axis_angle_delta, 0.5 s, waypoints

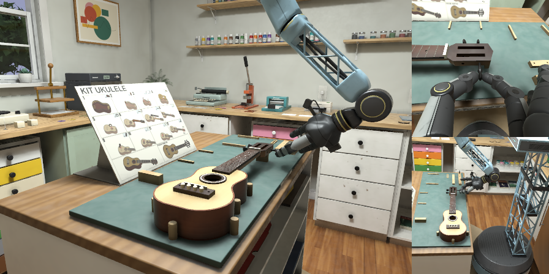R 448 21 68, 81 -9 -58, -11 -99 0, 5, tips 0 -15 176, 30 117 163, 0 13 178, -30 117 163. Base. Camera 256 908 307, 46 -86 -22, -88 -47 1

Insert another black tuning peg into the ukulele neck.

position: 1.2 0.0 0.1; rotation: -0.02 -0.01 1.00 0.5; gripper: 0.0; thumb: 0.0 0.3 -0.1; index: 0.0 0.0 0.0; middle: 0.0 -0.4 -0.1; ring: 0.0 -0.1 0.0
base: 0.0 0.0 0.0
